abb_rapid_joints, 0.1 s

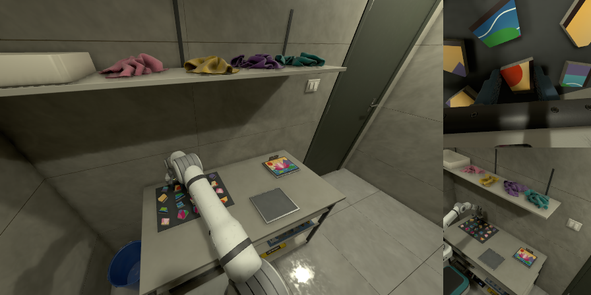R joints -10 70 57 0 53 24, 756 127 29, 0 0 -100, 24 97 0, 46. Torso joints 484. Base. Camera 6 116 824, 76 -32 -56, -39 -92 0
MoveAbsJ [-10.3,69.9,57.3,0.1,52.7,24.1], vmax, fine, tool0;
g_MoveTo 46.4;
Set_torso [483.9];
Set_base [0.0,0.0,0.0];

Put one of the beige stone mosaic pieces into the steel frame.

MoveAbsJ [-9.8,67.6,59.6,0.1,52.7,23.1], vmax, fine, tool0;
g_MoveTo 40.7;
Set_base [0.1,0.0,0.0];
